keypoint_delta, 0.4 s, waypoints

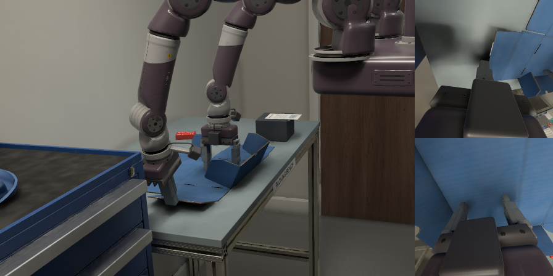R 12 471 1416, 0 100 0, -91 0 42, 80. L -114 453 1141, 13 95 28, 40 -31 86, 0. Base. Camera 1266, -2 26 97, 100 6 0

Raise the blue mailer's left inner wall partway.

R503512500503500497495499502 L499491503521474542523482546 B501501499
